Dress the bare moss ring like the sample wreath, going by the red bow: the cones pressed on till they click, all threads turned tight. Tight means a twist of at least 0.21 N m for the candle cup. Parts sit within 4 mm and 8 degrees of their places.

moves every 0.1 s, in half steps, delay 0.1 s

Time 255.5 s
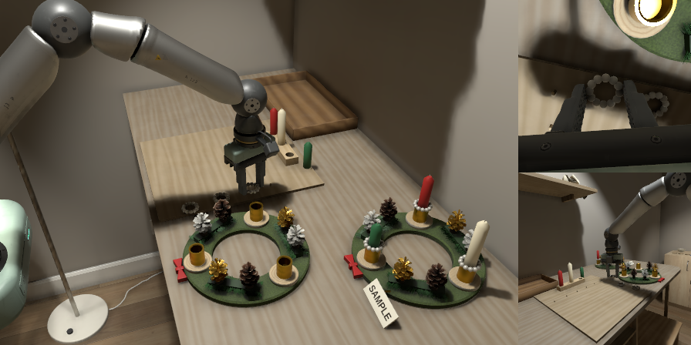C535 R496660465500600500421500438040e419559445

R515446419
R514462416
R511490435
R506512460
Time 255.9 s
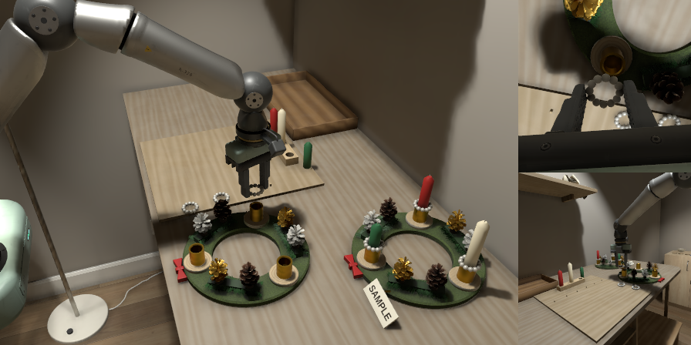C535 R499650448500600500421500438040e418553436

R503520483
R501518494
R500512500
hold
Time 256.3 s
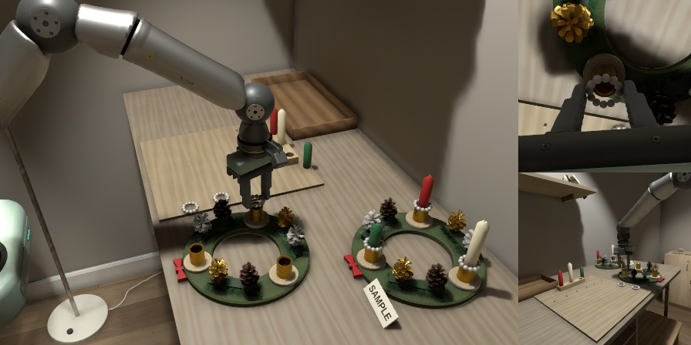C535 R499654444500600500421500438040e419553434

hold
hold
R500502500
R500504500
R500508500
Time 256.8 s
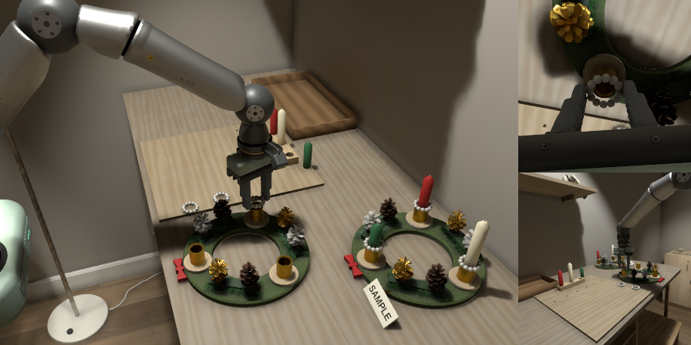C535 R499654444500600500421500438040e419553434

R502510501
hold
hold
hold
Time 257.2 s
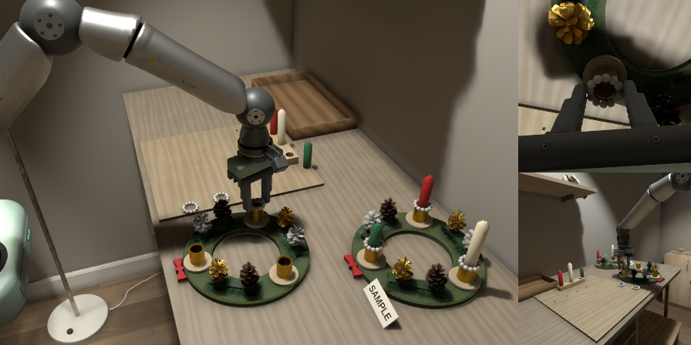C535 R499656445500600500421500438040e420554435

hold
R500500500500500500510
hold
hold
hold
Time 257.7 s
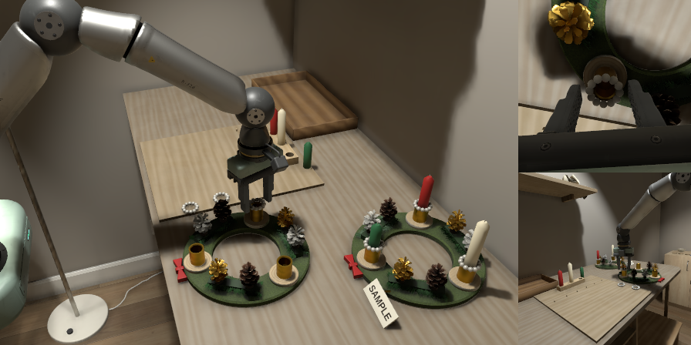C535 R499656445500600500421500438050e420554435

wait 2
R500490500
R498478499
R496468503
R491462509500500500503
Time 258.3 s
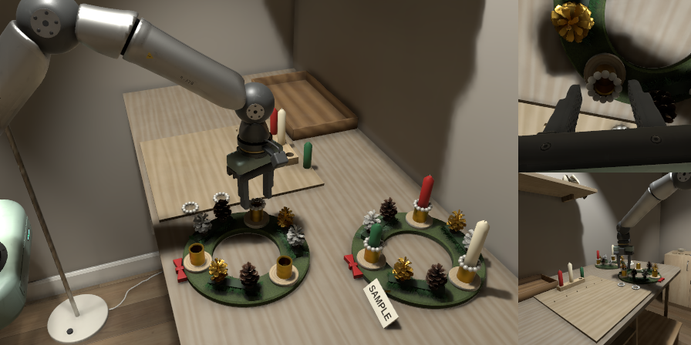C535 R499652444500600500421500438050e419553434

R471464527
R450472545
R436496558
R435522560
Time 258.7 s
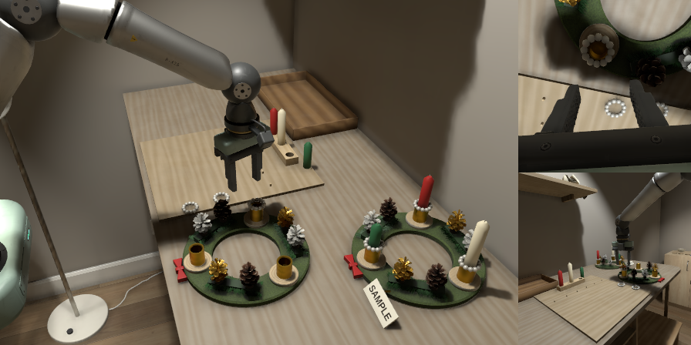C535 R491646452500600500421500438053e413548435

R439542556
R448552549
R466548532
R482538515
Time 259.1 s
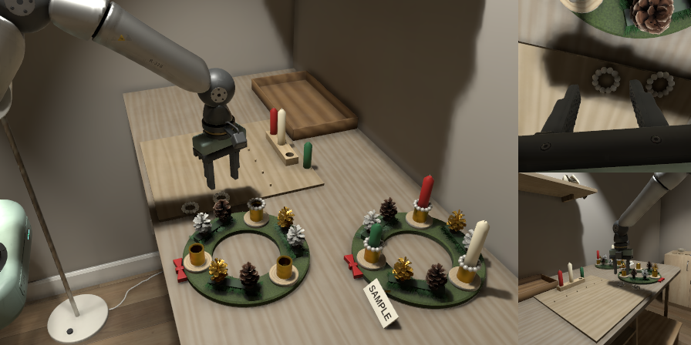C535 R479655464500600500421500438053e407547441

R493522505
hold
hold
hold
hold
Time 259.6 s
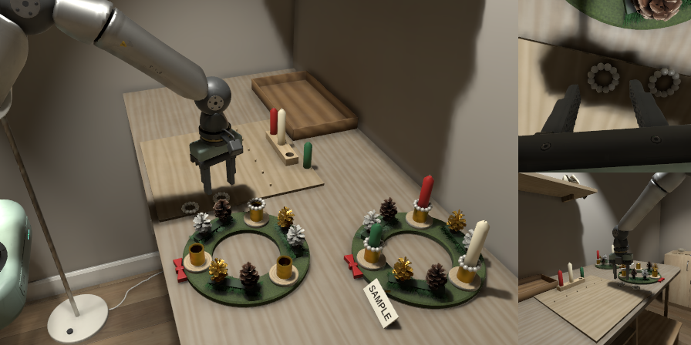C535 R477659465500600500421500438053e407548442

R502522501
R504542500
R503542499
R500526500
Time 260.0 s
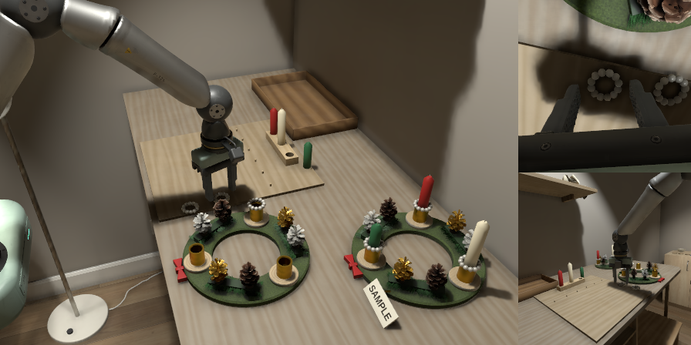C535 R478665465500600500421500438053e409550444

R498512499
R500504500
hold
R500500500500500500484
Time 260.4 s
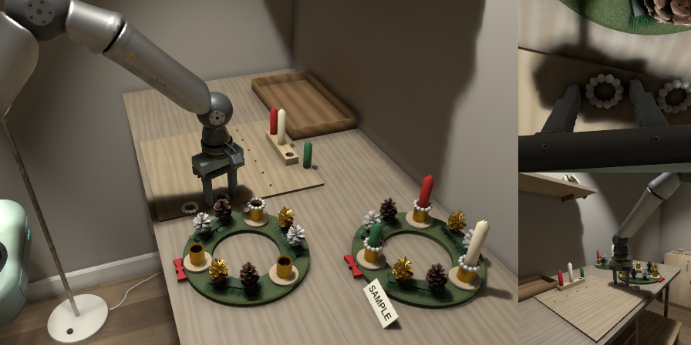C535 R478667465500600500421500438053e410552444

hold
R500500500
hold
hold
R500500500500500500496
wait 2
R500492500
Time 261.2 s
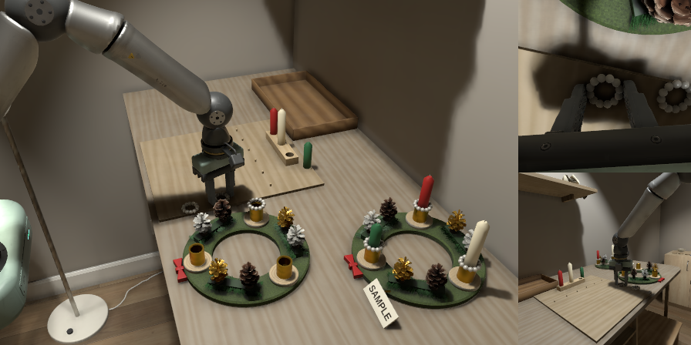C535 R478667465500600500421500438040e410552444

R500482500
R501468498
R499452493
R497432473
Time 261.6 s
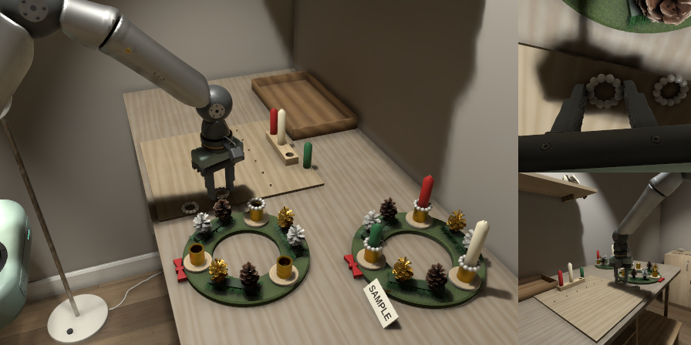C535 R478662465500600500421500438040e409550443

R493422450
R491428429
R489442414
R488460402
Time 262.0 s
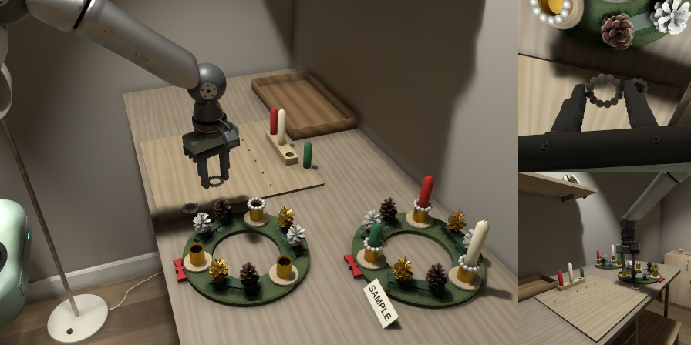C535 R476646452501600500421501438040e402541435

R489476396
R489490396
R488504395
R487522399
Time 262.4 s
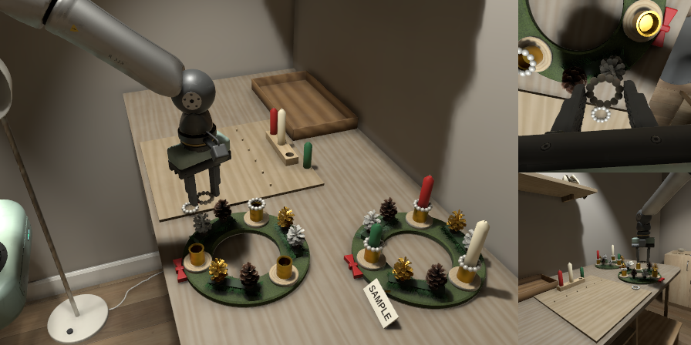C535 R474642432500600500421500438040e397535424

R490534410
R494542437
R495542468
R498534487
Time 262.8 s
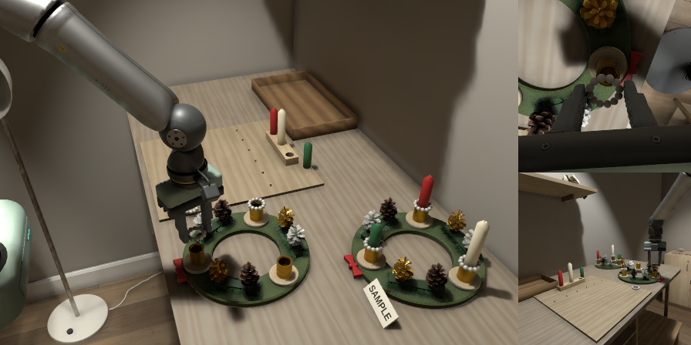C535 R471650412500600500421500438040e399535418

R499522497
hold
R502502501
hold
